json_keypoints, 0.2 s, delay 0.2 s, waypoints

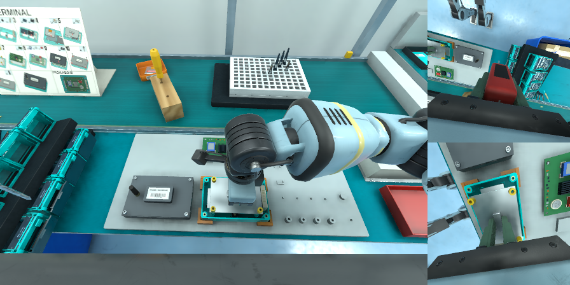R 367 -53 71, 0 1 -100, 100 -3 0, 15. L 310 322 360, -1 -1 -100, 0 100 -1, 42. Base. Head 0 54. Camera 199 0 516, 58 0 -81, 0 -100 0
{"right": {"points": [367.0, -53.7, 190.9, 349.5, -52.5, 70.9, 384.7, -53.6, 70.9]}, "left": {"points": [310.3, 322.7, 479.9, 309.5, 352.8, 359.7, 309.6, 290.9, 360.1]}, "base": [0.0, 0.0, 0.000], "head": [0.001, 0.948]}

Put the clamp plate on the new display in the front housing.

{"right": {"points": [367.0, -52.8, 190.7, 352.0, -51.2, 70.7, 380.9, -52.2, 70.6]}, "left": {"points": [311.0, 321.2, 481.1, 308.9, 347.7, 361.2, 309.6, 295.2, 361.1]}, "base": [-0.4, -0.1, -0.001]}
